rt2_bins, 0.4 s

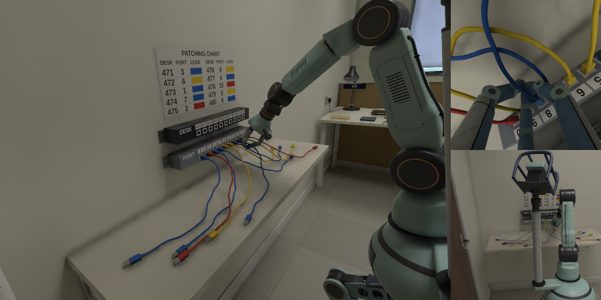R 531 -55 108, 55 12 -83, 76 34 56, 0, tips 0 -9 147, 4 2 143, -8 5 148. Base. Camera 43 728 413, 57 -75 -33, -80 -59 -6

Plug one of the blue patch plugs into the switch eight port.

0 129 128 129 128 128 128 255 128 128 128 128 128 128 128 128 128 128 128 128
